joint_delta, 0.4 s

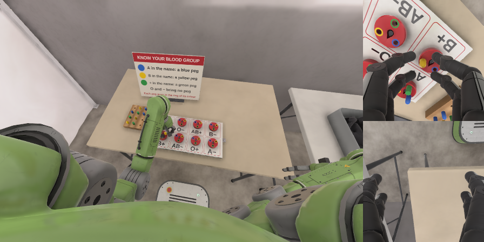R joints 60 -27 79 56 127 139 -23, 270 -527 110, 0 0 -100, 1 100 0, 126, tips 18 -74 147, 18 74 147, -18 74 147, -18 -74 147. L joints -8 -20 42 95 110 160 63, 404 153 77, 0 0 -100, -58 82 0, 24, tips 18 20 146, 18 -20 147, -18 -20 147, -18 21 146. Torso joints 736. Base. Camera 96 10 767, 50 8 -87, 16 -99 0

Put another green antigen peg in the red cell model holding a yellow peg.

R501499501501500500499500 L635559564378503492331499t500499501i500500500m500501500r500500500 B500500500
